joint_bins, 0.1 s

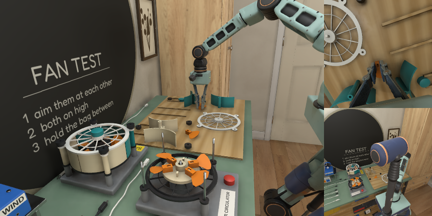R joints 55 58 36 79 -37 55 -97, 525 -324 36, 0 0 -100, 100 -5 0, 13. Torso joints 354. Base. Camera 322 748 442, 35 -87 -36, -94 -35 -6

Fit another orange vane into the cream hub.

127 121 129 137 130 127 133 0 128 128 128 128
